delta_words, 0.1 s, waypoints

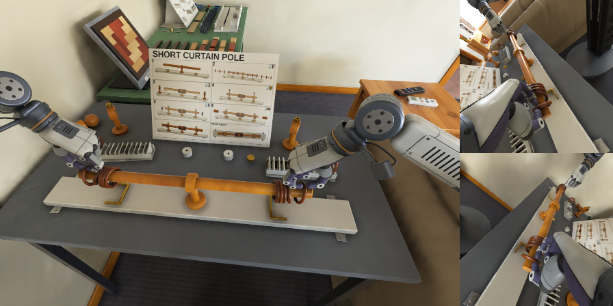R 174 443 308, 10 99 -1, -99 10 10, 2, tips 17 34 106, 19 56 108, 6 45 63, -10 43 56, -22 42 51. L -360 443 364, -11 99 1, -99 -11 10, 2, tips 18 -34 107, 20 -56 108, 7 -45 63, -10 -43 56, -22 -42 51. Base. Camera 559, 0 72 69, 100 0 0

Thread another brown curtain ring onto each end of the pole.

R right 1 tipaway 0 open 8t500496499i499508500m500499510r500498507l501498505 L left 1 down 1 open 8t500504500i498491500m500502510r500503508l501502507 B500500500
